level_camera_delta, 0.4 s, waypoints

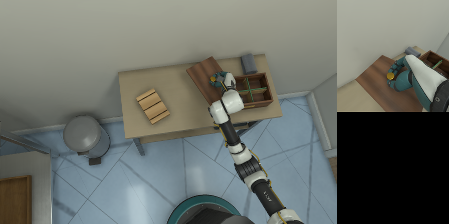R 238 1097 503, -51 77 39, 66 6 75, 18, tips 14 29 124, 24 62 126, 6 63 125, -10 43 56, -22 42 51. Base. Camera 2083, 3 95 30, 100 -3 0

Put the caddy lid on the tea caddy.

R537499507501466501485t505522492i498487496m500492496r500499500l500500500 B500500500
